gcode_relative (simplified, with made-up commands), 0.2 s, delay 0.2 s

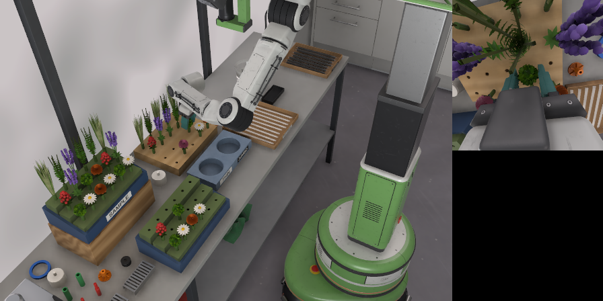R 712 111 844, 22 0 -98, 1 -100 0, 43. Base. Camera -285 1319 2192, 40 -59 -70, -85 -52 -5

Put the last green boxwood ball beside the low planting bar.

G91 G1 X-0.2 Y-0.5 Z0.1 A0.3 B-0.4 C0.0 S38.0
